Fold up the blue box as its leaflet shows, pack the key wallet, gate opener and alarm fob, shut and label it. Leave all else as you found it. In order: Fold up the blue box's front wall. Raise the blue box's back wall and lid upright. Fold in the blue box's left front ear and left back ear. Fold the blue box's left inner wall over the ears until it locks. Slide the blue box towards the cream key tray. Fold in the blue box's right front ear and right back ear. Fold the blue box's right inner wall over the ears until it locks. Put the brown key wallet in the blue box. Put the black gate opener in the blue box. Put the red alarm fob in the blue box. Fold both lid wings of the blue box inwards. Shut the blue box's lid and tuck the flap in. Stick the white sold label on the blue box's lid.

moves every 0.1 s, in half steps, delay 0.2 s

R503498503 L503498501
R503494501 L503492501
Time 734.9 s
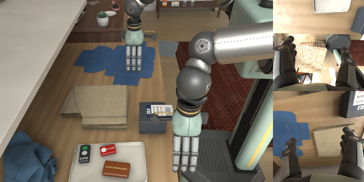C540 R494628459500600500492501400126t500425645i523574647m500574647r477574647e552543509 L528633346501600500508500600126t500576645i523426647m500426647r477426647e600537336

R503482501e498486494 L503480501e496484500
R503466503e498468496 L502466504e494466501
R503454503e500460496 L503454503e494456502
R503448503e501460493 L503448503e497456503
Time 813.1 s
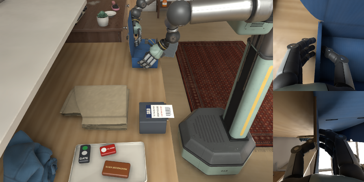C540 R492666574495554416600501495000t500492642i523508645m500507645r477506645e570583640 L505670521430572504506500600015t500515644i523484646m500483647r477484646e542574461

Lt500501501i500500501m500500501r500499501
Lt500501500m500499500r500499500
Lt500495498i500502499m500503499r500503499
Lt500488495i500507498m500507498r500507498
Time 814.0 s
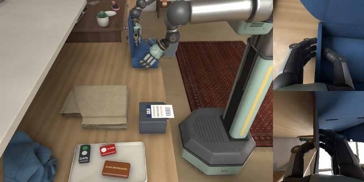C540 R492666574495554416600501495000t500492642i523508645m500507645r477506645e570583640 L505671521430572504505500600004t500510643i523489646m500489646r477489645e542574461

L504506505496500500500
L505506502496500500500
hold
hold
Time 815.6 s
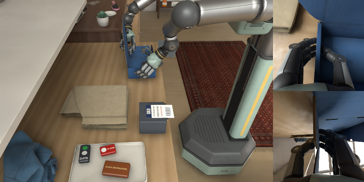C540 R482666542504554416600500504000t500492643i523508645m500507645r477506645e555587619 L499670491430572496497502600004t500510643i523488646m500489646r477489645e545567438

R491506454500496500500 L499506457e522508445
R496506471500498500500 L499506472500498500500e520506455
R502508488 L502506488e514508466
hold
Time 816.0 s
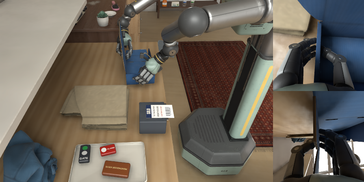C540 R479666532506554416600500507000t500492643i523508645m500507646r477506645e551588611 L497671481431572494494503600004t500510643i523488646m500489646r477489645e548569428

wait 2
Rt500514493i500491496m500492496r500492496
Rt500505498i500497499m500497499r500497499
Rt500499500i500501500m500501500r500501500
hold
Rt500499500m500501500r500501500
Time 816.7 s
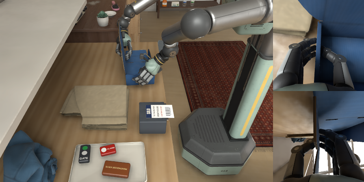C540 R478666530505554416600501507000t500492643i523509646m500508646r477507645e550588608 L497671480430571494494503600004t500510643i523488646m500489646r477489645e549570425

Rt500499500i500501500
Rt500497500i500503500m500503500r500503500
Rt500496500i500504500m500503500r500504500
Ri500503500r500503500
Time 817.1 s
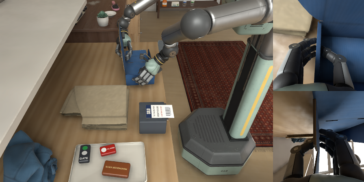C540 R478667530505554416600501507002t500490643i523510646m500509646r477508645e550588608 L497671480430571494494503600004t500510643i523488646m500489646r477489645e549570425

Ri500502500m500504500r500503500
Rt500497501i500502500r500504501
Rt500493502i500506501m500507501r500507501
Rr500507501
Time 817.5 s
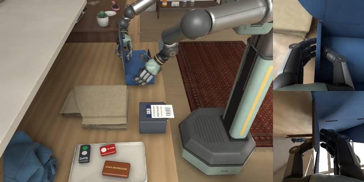C540 R478667530505554416600501507009t500486643i523514646m500513646r477512645e550588608 L497671480430571494494503600004t500510643i523488646m500489646r477489645e549570425

Rt500494501
Rm500503500
hold
R506500508i500501500m500501500r500501500
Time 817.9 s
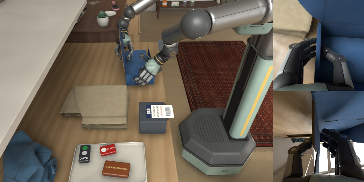C540 R478667530505554416600501507021t500480645i523519647m500519647r477519646e550588608 L497671480430571494494503600004t500510643i523488646m500489646r477489645e549570425

R505502537
R503502568
R501502584
R502502582t500499500i500501500
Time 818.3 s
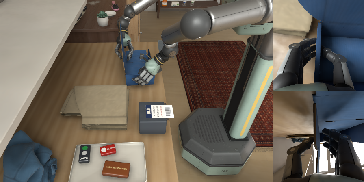C540 R478667536505554416600500507024t500479645i523520647m500520647r477520646e551588611 L497671480430571494494503600004t500510643i523488646m500489646r477489645e549570425

R504502581
R510500574504498500500t500498500i500502500m500502500r500502500
R526498552513494501500t500495500i500505500m500505500r500505500
R544494531522492501500t500498500i500501500m500502500r500502500
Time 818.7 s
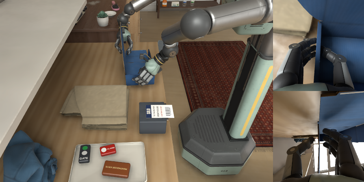C540 R478667553506555416600501507024t500478645i523520647m500520647r477520646e553587615 L497671480430571494494503600004t500510643i523488646m500489646r477489645e549570425

R555492518528492503500t500496500i500504500m500504500r500504500
R564490512531490502500t500498500i500501500m500501500r500501500
R567492510533488501500t500495500i500505500m500505500r500505500e491438495
R562492508531488502500t500493500i500507500m500507500r500507500
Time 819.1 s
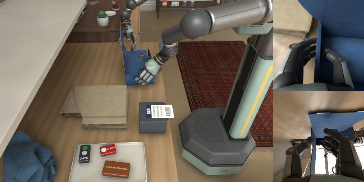C540 R486666560509568427599501513032t500475645i523524647m500524647r477524647e556574625 L497671480430571494494503600004t500510643i523488646m500489646r477489645e549570425

R540494507520492500500t500490500i500510500m500510500r500510500
Rt500489500i500511500m500511500r500511500
hold
R503504503500500500500
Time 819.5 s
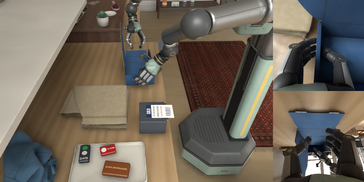C540 R497664561512580442598499519047t500468645i523532647m500532647r477532647e558564627 L497671480430571494494503600004t500510643i523488646m500489646r477489645e549570425

Rt500497500
hold
Rt500498500i500501500m500501500r500501500
Rt500489501i500510501m500510501r500510501
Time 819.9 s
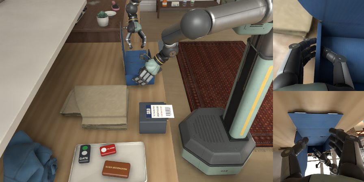C540 R497664561512580442598499519059t500461645i523538647m500538647r477538647e558564627 L497671480430571494494503600004t500510643i523488646m500489646r477489645e549570425

Rt500468498i500532498m500532498r500532498
Rt500449489i500551490m500551490r500548493
Rt500447480i500545487m500545487r500551483
Ri500533485m500533485 Li500512495m500513494r500511496
Rt500478485i500520487m500520487r500520486
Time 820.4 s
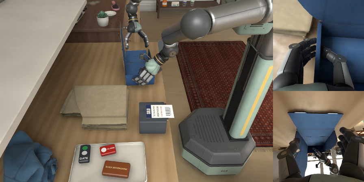C540 R497664561512580442598499519126t500419640i523582641m500582641r477582642e557564627 L497671480430571494494503600004t500510643i523488646m500489646r477489645e549570425

hold
Rr500505496
Rr500503498
R503508488t500499499i500501500m500501500r500502499 L506506504497498499500
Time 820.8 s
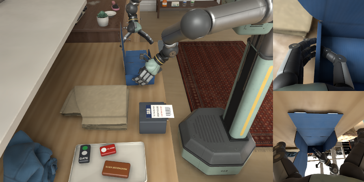C540 R497664561512580442598499519126t500399626i523601629m500601630r477600630e557565627 L497671480430571494494503600004t500510643i523488646m500489645r477489645e549570425

R508520462501504497500
R509526450503508501500t500504503i500495503m500495503r500495503 L506506504495500498500
R504526457507510510500t500505504 L506506504495500498500
R501518476507508512500t500508507i500491504m500491504r500492504 L507506506495500498500
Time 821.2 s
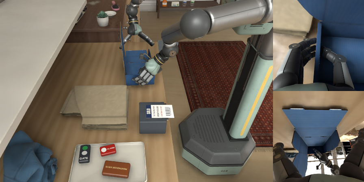C540 R497667556512581442598498517126t500398625i523602629m500602629r477602629e556566625 L497671480430571493493504600004t500510643i523488646m500489645r477489645e549570426

Rt500509508i500495502m500495502r500495503 L507506506493500499500
R501502502503500503500t500510508i500495503m500495503r500494503
Rt500504503i500494504m500494504r500495504
R503500501503498501500t500504503i500495504m500495504r500495503
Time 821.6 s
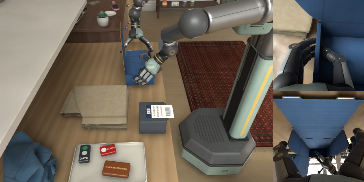C540 R497670551504583445599503513126t500405632i523592634m500592634r477594634e556568625 L497671480431571490494508600004t500510643i523488646m500489645r477490645e548571428

R503500503503498501500t500503503i500495504m500495504r500495504
R502500504503498501500t500506505i500496503m500496503r500495504
R503500503503498501500t500504503i500495503m500495503r500495503
R503500501503498501500t500501501i500495504m500495504r500494504
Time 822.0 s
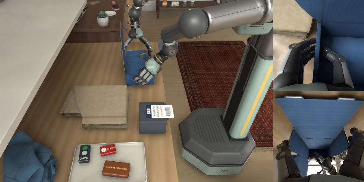C540 R496670551504585447599504515126t500411636i523587639m500587639r477587638e556567624 L497671480431571490494508599004t500510643i523488646m500489645r477490645e548571428

Ri500496503m500496503r500494504
R503500501503498501500i500496503m500496503
Ri500494504m500494504r500502499
R504498500503498501500i500494504m500494504
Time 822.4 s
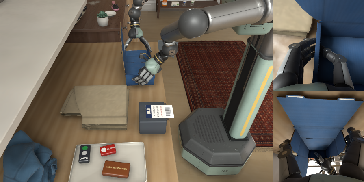C540 R497669551504586448599505516126t500412637i523582642m500582642r477582642e555566623 L497671480431571490494508599004t500510643i523488646m500489645r477490645e548571428

R503498501504498500500i500493503m500493503
Ri500492502m500498501r500501499
R503500501t500508504i500495502m500494502r500495502
R503500501503498501500t500518508i500492503m500490504r500489505
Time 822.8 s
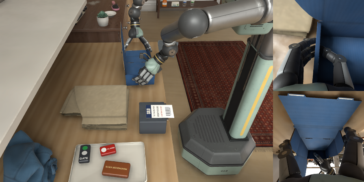C540 R497669551505587450598504517126t500412637i523574646m500576646r477585640e555565622 L497671480431571490494508599004t500510643i523488646m500489645r477490645e548571428

R503498501t500527511i500487504m500483505r500485506
R504498500504498498500t500526509i500486504m500483505r500486506
Rt500523507i500487502m500483503r500487505
R503500501503500501500t500518505i500490500m500485501r500489504
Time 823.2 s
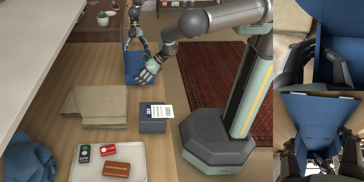C540 R497668550505587452598505518121t500428645i523564650m500566649r477574645e554564622 L497671480431571490494508599004t500510643i523488646m500489645r477490645e548571428

R503500501503498501500t500517504i500490498m500485499r500488504
R504500500504498500500t500514502i500492498m500488498r500490502
R504500498504498500500t500513500i500494498m500491498r500492501
R504500498504498500500t500513497i500494498m500492498r500492499
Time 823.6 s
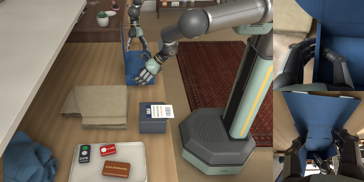C540 R497668550505589454598504520083t500448651i523549650m500548650r477558651e554563620 L497671480431571490494508599004t500510643i523488646m500489645r477489645e548571428

R504500498504496500500t500514496i500492498m500490498r500489499 Lt500481490i500513495m500513495
R503500497506496499500t500514495i500490498m500488498r500486498
R502500495506496499500t500515494i500488498m500490498r500483498
R502498495504498500500t500512494i500489498m500491498r500485497
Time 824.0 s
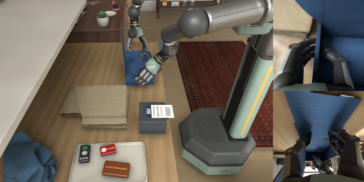C540 R497668549506591458597503522059t500461648i523540647m500537647r477549649e552561618 L497671480431571490494508599004t500510643i523488646m500489646r477489645e548571428

R505500496504498500500t500513495i500483498m500486498r500482497
R505500496507496501500t500507497i500489499m500490499r500489497
R503500497t500495501i500502501m500503501r500499499
R503500497504498500500t500482502i500518501m500518501r500510500
